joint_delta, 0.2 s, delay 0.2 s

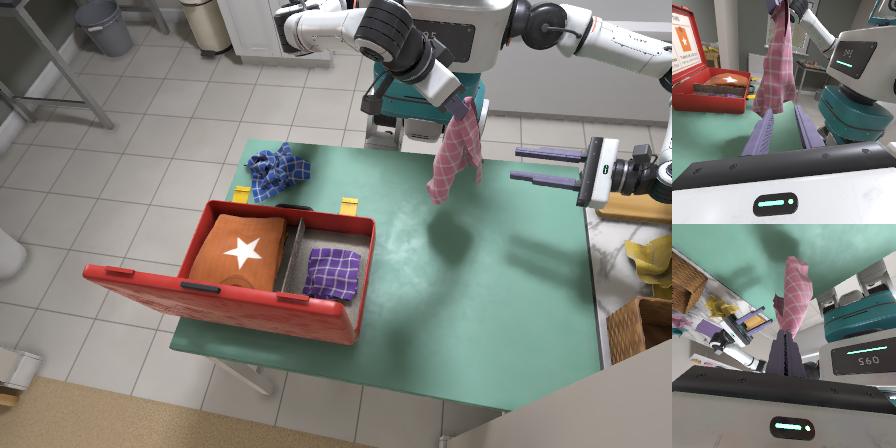R joints 115 -2 -74 46 -45 106 -69, 403 103 372, -38 43 -82, -70 -71 -5, 2. L joints 30 82 -33 99 162 -83 -71, 363 246 207, -10 -98 -19, -95 4 32, 40. Torso joints 284. Base. Camera 979 109 932, -46 -23 -86, -29 95 -9

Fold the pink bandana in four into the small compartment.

R500500500499500500500501 L551416491467447456550494 B500500500
